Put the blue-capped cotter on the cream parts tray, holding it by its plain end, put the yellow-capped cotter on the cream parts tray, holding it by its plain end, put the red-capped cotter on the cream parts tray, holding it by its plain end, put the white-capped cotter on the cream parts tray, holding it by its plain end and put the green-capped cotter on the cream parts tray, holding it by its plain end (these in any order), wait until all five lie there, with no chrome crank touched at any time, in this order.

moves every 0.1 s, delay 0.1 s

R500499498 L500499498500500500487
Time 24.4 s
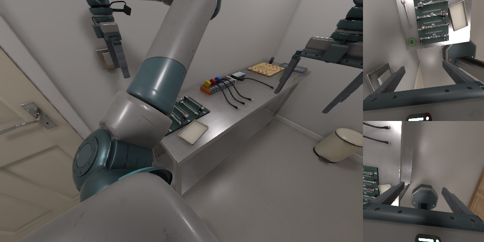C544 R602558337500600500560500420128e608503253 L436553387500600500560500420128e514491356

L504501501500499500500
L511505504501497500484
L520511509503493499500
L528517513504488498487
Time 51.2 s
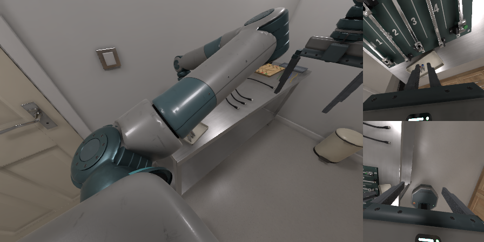C544 R601557337500600500560500420128e607503253 L513610378514594467594497533024e551513338

L486490556524505507500e505503495
L486493555524506506500e505506497
L486495556524506506500e505509499
L486497556525506507500e506512499
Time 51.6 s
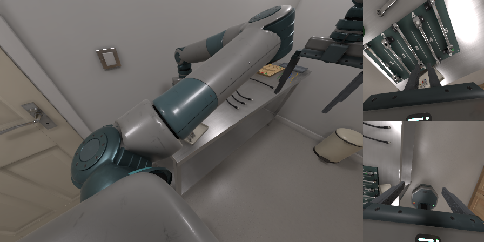C544 R601558337500600500560500420128e607503253 L509607396505599491597497526024e552513336

L486498556525505507500e506514501
L487500555524505507500e506516502
L487503551522505506500
L489505544518504505500
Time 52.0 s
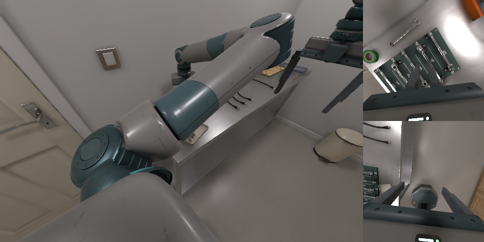C544 R601558337500600500560500420128e607503253 L505606415498599517598498519024e553516337

L490506535513503503500
L494505522
hold
hold
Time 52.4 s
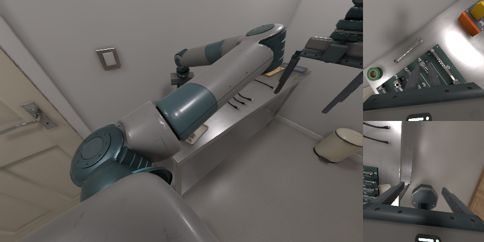C544 R601558337500600500560500420128e607503253 L501608427495594533599500515024e553520340

hold
hold
hold
L499507499
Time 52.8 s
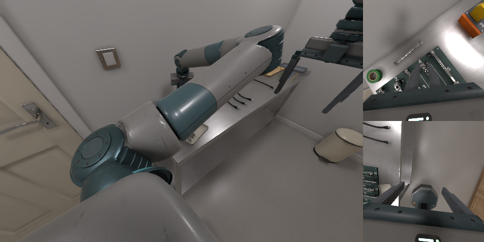C544 R601558337500600500560500420128e607503253 L501609428495594534599500515024e553521340

L499513499
L499517499
L500515499
L500510499
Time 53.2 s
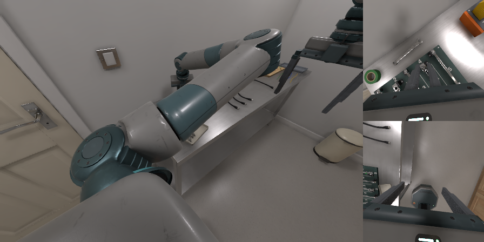C544 R601558337500600500560500420128e607503253 L501612428495594534599500515024e553523341

L500506498
hold
hold
hold
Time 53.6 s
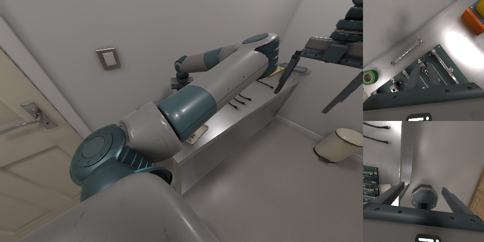C544 R601558337500600500560500420128e607503253 L501615428495594534599500515024e554525341

L500498499500500500476
hold
hold
hold
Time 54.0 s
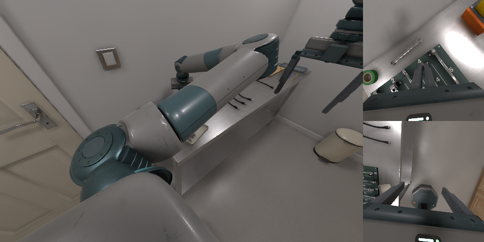C544 R601558337500600500560500420128e607503253 L501615428495594533599500515008e554525341

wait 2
L500491498
L500484498
L500476498
L500472497
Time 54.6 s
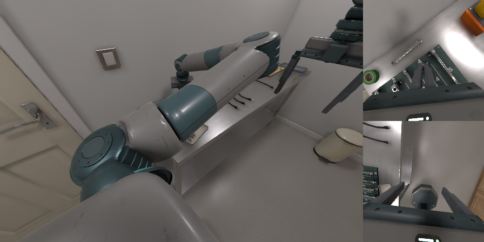C544 R601558337500600500560500420128e607503253 L501613428495594534599499515008e554524341

L501470493498499500500
L503471486496499499500
L507477473490498498500
L510485462485496496500e497483493
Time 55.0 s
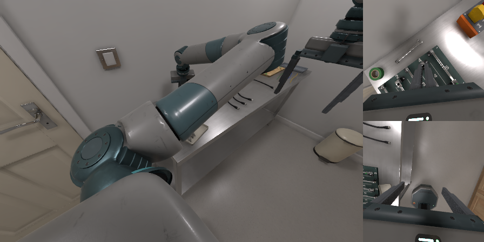C544 R601558337500600500560500420128e607503253 L502604426496595531599499516008e553519339

L513493453480495495500e496486496
L514499449478494494500e495488499
L515503447476495494500
L515506447476495493500
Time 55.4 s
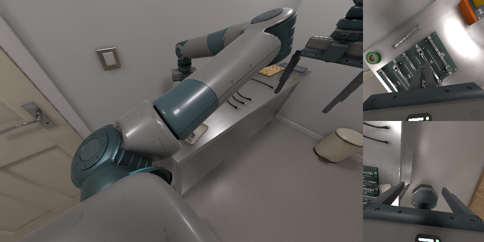C544 R601557337500600500560500420128e607503253 L506602412500599512598498521008e553513336

L515508447476494493500
L515510447476494493500
L515511447476494494500e495503509
L515512448476495494500
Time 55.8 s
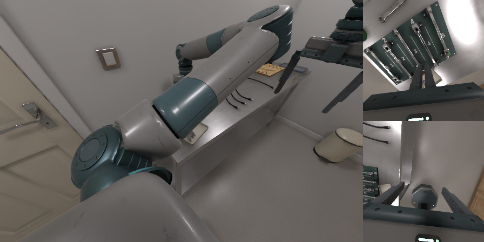C544 R601558337500600500560500420128e607503253 L511605396507599487596497528008e551512337

L515514448477495494500
L515515449477494493500
L514517451477494493500
L513517455479495494500e495515515
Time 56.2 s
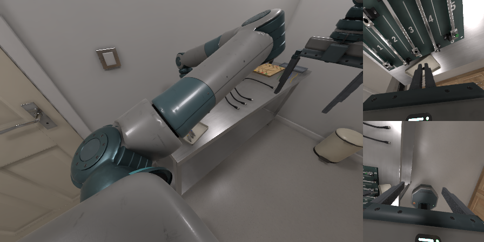C544 R601558337500600500560500420128e607503253 L516610380515592463594498534008e550514340

L511518462484496495500e497514512
L508516470489497497500
L505511480
L503505489
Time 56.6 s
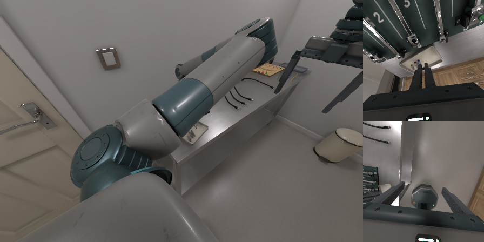C544 R601558337500600500560500420128e607503253 L520616369522583448592500538008e549518343

hold
hold
hold
L500506500
L500512500
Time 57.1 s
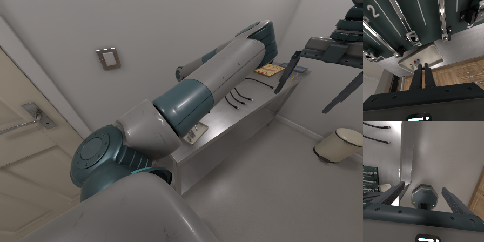C544 R601558337500600500560500420128e607503253 L520617367522582447592500539008e550519343

L500516500
L500514500
L499510499
L499505498500500500516
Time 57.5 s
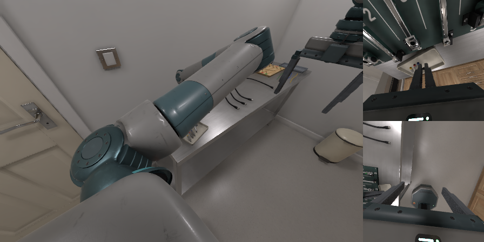C544 R601558337500600500560500420128e607503253 L520621368522582447592500539008e550523345

hold
L500500499
hold
hold
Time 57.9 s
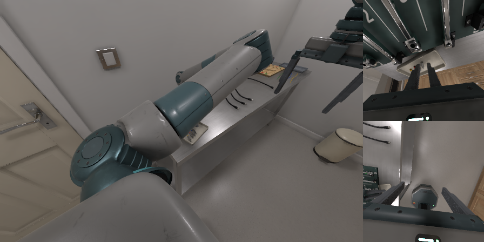C544 R601558337500600500560500420128e607503253 L520623368522582447592500539024e550524345

hold
hold
L500490499501501500500
L500481501504501500500
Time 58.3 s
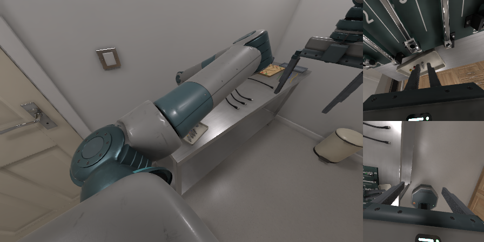C544 R601558337500600500560500420128e607503253 L520623368522582447592500539024e550524345

L502472507509503502500e506478481
L504470513515505503500
L507471521519507504500
L509475527522507505500
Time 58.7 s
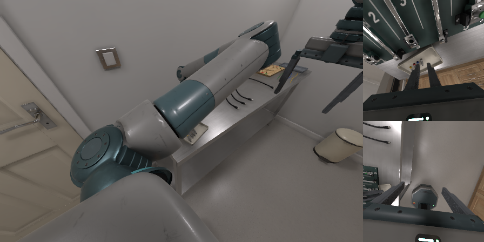C544 R601558337500600500560500420128e607503253 L521616370520586453593499536024e552518340

L511479533523507505500
L512483536523507506500
L512486538523508506500
L512489538524508506500e516503472
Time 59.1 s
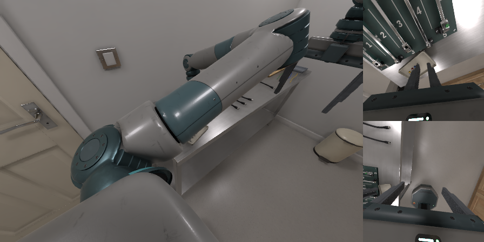C544 R601558337500600500560500420128e607503253 L524609380512596474596496528024e557514330

L513492538524508505500e515505473
L513494538524507505500
L513496539524507505500
L513498539524507505500
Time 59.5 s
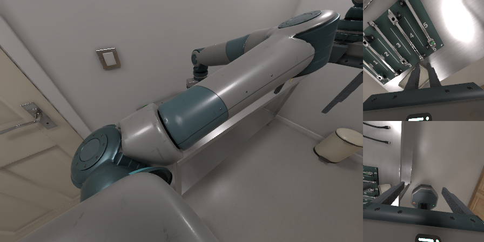C544 R601558337500600500560500420128e607503253 L528607392504600498598496519024e562514321

L513500537523507505500
L512502535522507505500
L510504531518506504500
L509506525513504503500
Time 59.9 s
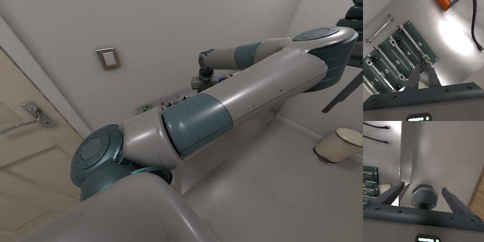C544 R601557337500600500560500420128e607503253 L532607405499597522599498510024e566520314

L506504517508502501500
Le502505500
L501500502502501500500
hold
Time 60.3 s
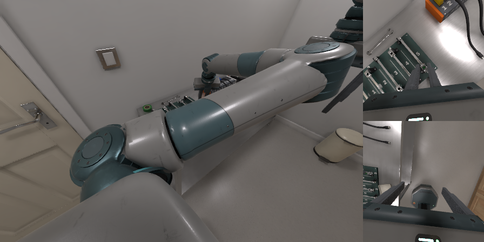C544 R601558337500600500560500420128e607503253 L534608412498594533600500507024e568524313

hold
hold
L499506499
L499513499
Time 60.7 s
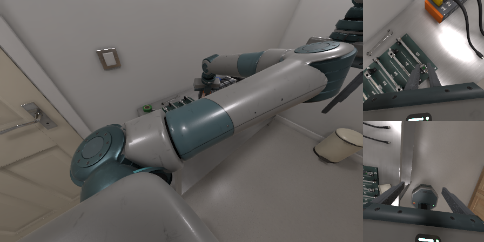C544 R601558337500600500560500420128e607503253 L534609412498594534600500506024e568524313

L498517499
L499516499
L499511499
hold
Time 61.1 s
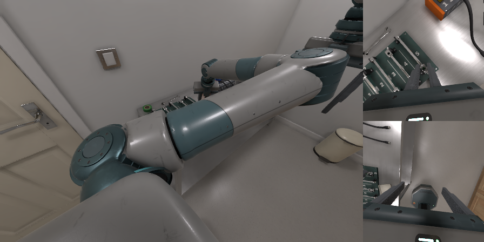C544 R601558337500600500560500420128e607503253 L534614412498594534600500506024e569527314

hold
hold
L500499499500500500476
hold
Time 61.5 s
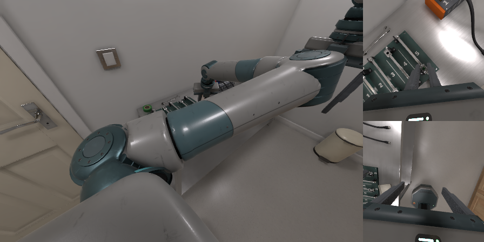C544 R601558337500600500560500420128e607503253 L534615412498594534600500506024e569528314

L500499499
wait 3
L499492498
L499484498
L499476499
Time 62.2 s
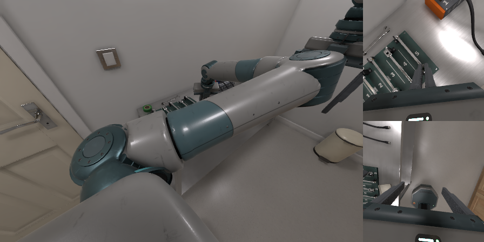C544 R601558337500600500560500420128e607503253 L534615412498594534600500506008e569528314

L499472498
L498472494498499500500
L497476488495498499500e495482499
L495484480489496498500
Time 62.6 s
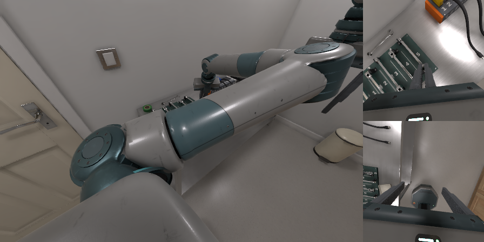C544 R601558337500600500560500420128e607503253 L534607412498594534600500506008e568524313

L493492473484495497500
L491499469480494496500
L490504467478494495500
L490506466477494495500
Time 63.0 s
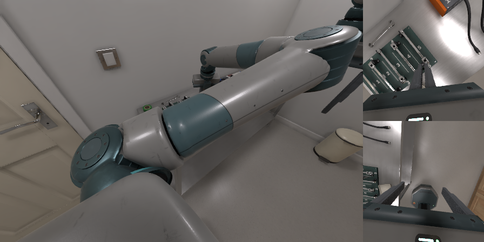C544 R601558337500600500560500420128e607503253 L532604405499598520599498511008e566518315

L490507466477494495500
L490508466477493495500
L491508466477493495500
L491510466477493495500e483500531
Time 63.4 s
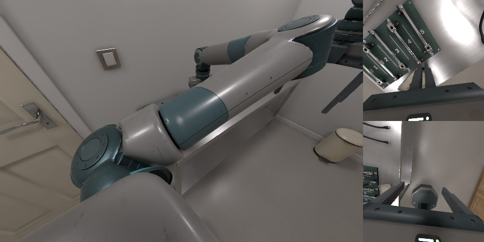C544 R601558337500600500560500420128e607503253 L529607394504600495598497519008e561515323

L491510466477493495500e482502532
L491511466477494495500e483506532
L491511467477494495500e483509533
L492512469478494495500e483512533
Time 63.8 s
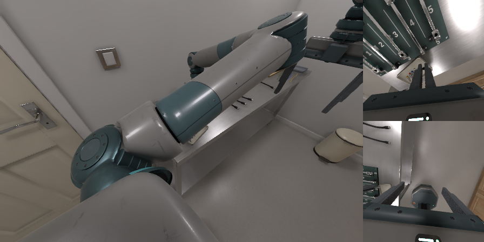C544 R601558337500600500560500420128e607503253 L526610384511595471596497527008e556515333

L493512471480494496500
L493512474483495496500
L494511478488496497500
L496507485493498498500
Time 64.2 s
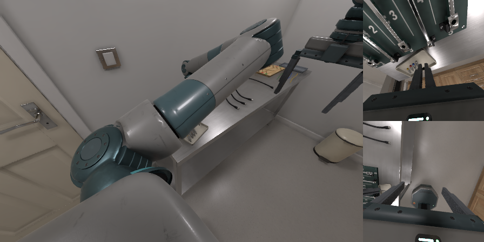C544 R601558337500600500560500420128e607503253 L524614375518586452594499533008e551518342

hold
L500500496
hold
hold
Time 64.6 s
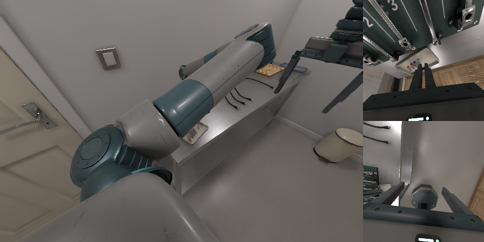C544 R601558337500600500560500420128e607503253 L523616371520582447594500535008e550520344

hold
L499506499
L499512499
L499516499
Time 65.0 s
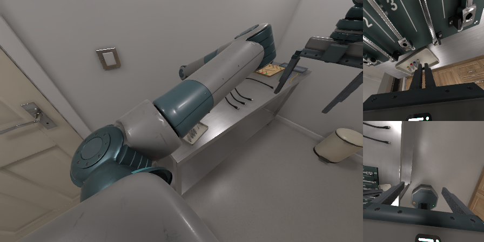C544 R601558337500600500560500420128e607503253 L523617371520582447594500535008e550521344

L499515499
L499510499
L499505499500500500516
hold
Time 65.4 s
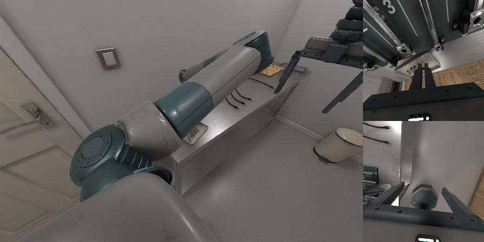C544 R601558337500600500560500420128e607503253 L523622371520582446594500535008e550524345

hold
hold
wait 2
L500492499501500500500
L500483499503500501500e501487493
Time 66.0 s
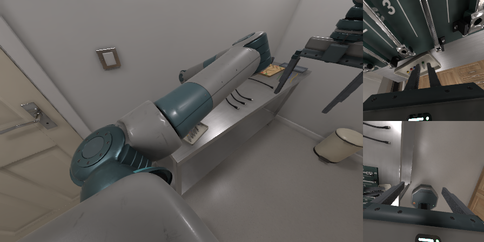C544 R601558337500600500560500420128e607503253 L523622371520582446594500535024e550525346

L500471499507500503500
L499461499512500505500
L499454499517500506500
L499449499520500507500
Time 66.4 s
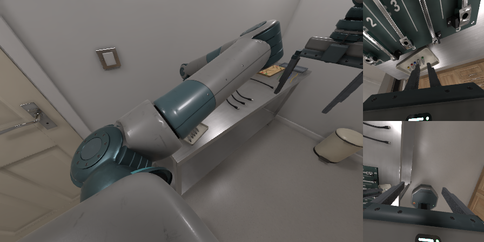C544 R601558337500600500560500420128e607503253 L523614371518587453594500535024e552519341

L499449500520500508500e518468443
L499452500519500508500
L499460500515500506500
L499469500512500505500
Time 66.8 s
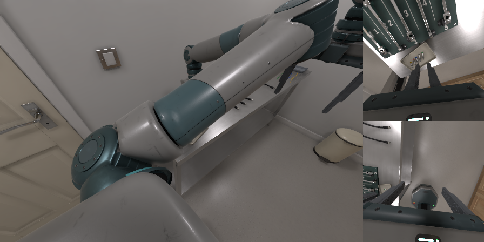C544 R601558337500600500560500420128e607503253 L523598372510596473594500535024e558508324

L499481499
L500490499
hold
hold
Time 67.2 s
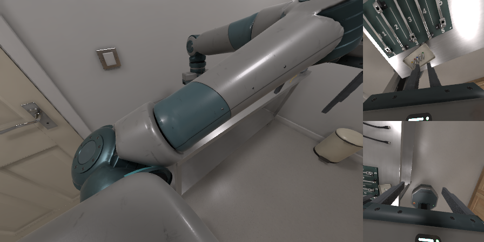C544 R601558337500600500560500420128e607503253 L523592372507598481594500535024e560505315

hold
hold
hold
hold
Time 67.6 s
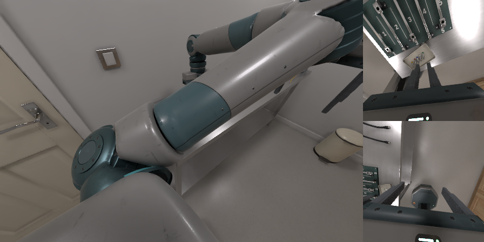C544 R601558337500600500560500420128e607503253 L523592372507598481594500535024e560505314

hold
hold
hold
hold
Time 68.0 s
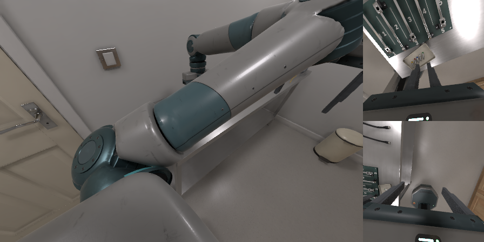C544 R601558337500600500560500420128e607503253 L523592372507598481594500535024e560505314

hold
hold
hold
hold
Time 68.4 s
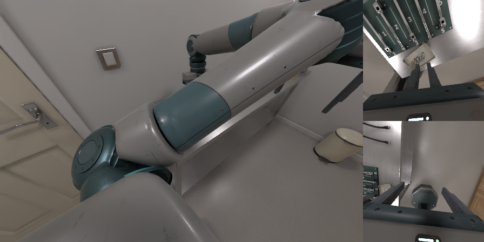C544 R601558337500600500560500420128e607503253 L523592372507598481594500535024e560505314

hold
hold
hold
hold
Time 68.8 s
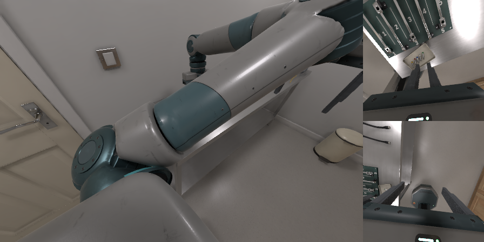C544 R601558337500600500560500420128e607503253 L523592372507598481594500535024e560505314

done
